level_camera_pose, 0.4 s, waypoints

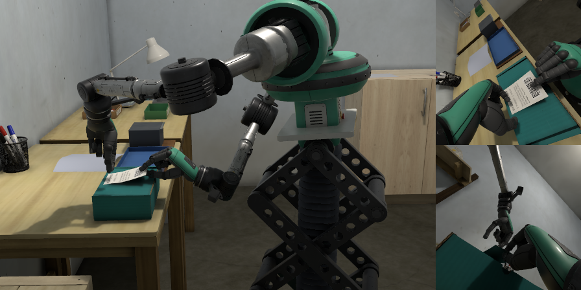R -199 429 1305, -97 26 4, -26 -97 1, 0, tips 15 42 124, 17 52 125, 7 45 63, -10 43 56, -22 41 51. L -282 409 1278, 3 97 -24, 10 -24 -96, 23, tips 15 -20 124, 15 -73 125, 6 -43 75, -10 -40 67, -21 -39 60. Base. Camera 520, 0 27 96, 100 2 0
R450607576403526504474403501000t500500500i500500500m500500500r500500500l500500500 L430602570503597476510476404023t500500500i500500500m500500500r500500500l500500500 B500500500

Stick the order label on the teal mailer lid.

Rt502511496i502489495m500499500r500499500l501500500 L429603569508597476509475404023r500499500
